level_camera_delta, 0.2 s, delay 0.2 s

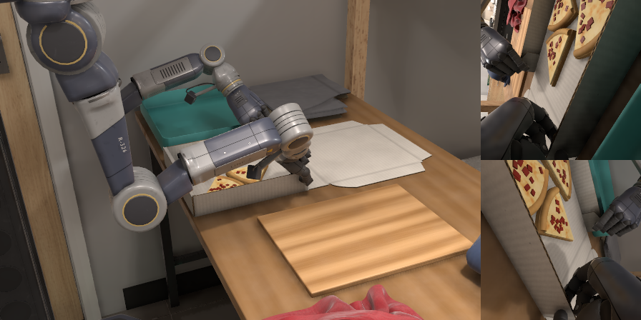R 113 595 1045, 49 85 19, -44 5 90, 0, tips 19 37 104, 19 55 104, 6 43 67, -10 40 60, -21 40 54. L 27 595 1277, 50 85 17, -25 -5 97, 0, tips 19 -37 104, 19 -55 104, 6 -44 67, -10 -40 60, -21 -40 54. Base. Camera 621, -2 46 89, 100 5 0

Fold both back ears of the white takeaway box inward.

R497499495500494500501t501510496i501493499m500501496r500501498l500501497 L495499502500505500501t501492498i501505500m500499496r500499498l500499497 B500500500
